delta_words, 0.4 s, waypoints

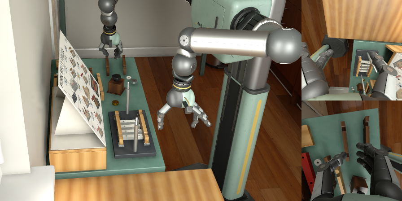R -137 970 1887, 3 94 34, 99 -6 9, 24, tips 0 -22 145, 23 20 147, 0 20 147, -23 20 147. L 142 854 1164, 0 100 0, -99 0 -17, 96, tips 0 58 145, 23 -102 129, 0 -56 147, -23 -102 129. Base. Camera 1078, 3 55 84, 100 -6 0

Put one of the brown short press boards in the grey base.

R left 20 down 37 away 26 tipaway 0t500500500i500500500m500500500r500500500 L right 0 open 1t500501500i500500500m500500500r500500500 B500500500
